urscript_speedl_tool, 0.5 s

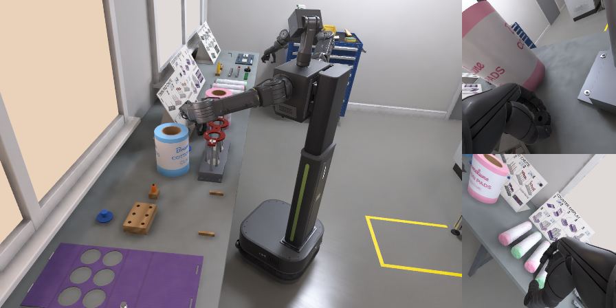R 282 689 2169, 0 100 0, -100 0 -6, 20, tips 14 16 91, 14 61 91, 5 36 62, -9 33 56, -18 33 50. L -115 910 1596, 0 100 0, -52 0 -85, 22, tips 13 -22 104, 20 -56 105, 5 -57 105, -8 -34 48, -18 -34 44. Base. Camera 1735, 3 55 84, 100 -5 0

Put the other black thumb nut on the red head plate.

speedl(in_tool([0.000, 0.000, 0.000, 0.00, 0.00, 0.00]), a=5) # right
rq_move(190) # right
set_thumb([0.000, 0.000, 0.000]) # right
set_index([0.000, 0.000, 0.000]) # right
set_middle([0.000, 0.000, 0.000]) # right
set_ring([0.000, 0.000, 0.000]) # right
set_little([0.000, 0.000, 0.000]) # right
speedl(in_tool([0.001, -0.018, -0.211, 0.00, -0.01, -0.10]), a=5) # left
rq_move(231) # left
set_thumb([0.000, 0.000, 0.000]) # left
set_index([0.000, 0.000, 0.000]) # left
set_middle([0.000, 0.000, 0.000]) # left
set_ring([-0.001, -0.002, -0.001]) # left
set_little([0.000, -0.002, -0.002]) # left
set_base([0.000, 0.000, 0.000])
